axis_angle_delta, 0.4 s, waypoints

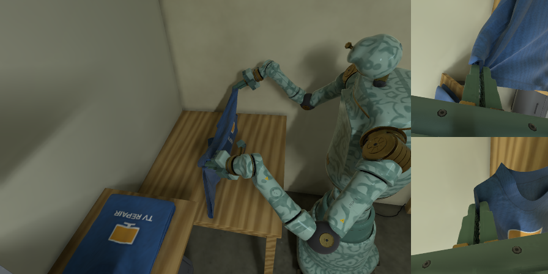R 616 -336 320, 86 14 -49, -46 -20 -87, 4. L 615 258 329, 81 -34 -48, -51 0 -86, 4. Base. Camera 372 890 1042, 27 -71 -64, -96 -26 -12

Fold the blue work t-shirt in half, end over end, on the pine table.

right position: 0.5 -0.1 0.6; rotation: 0.69 -0.33 -0.64 1.7; gripper: 0.5
left position: 0.6 0.2 0.3; rotation: 0.09 -0.95 0.28 1.0; gripper: 0.5
base: 0.0 0.0 0.0
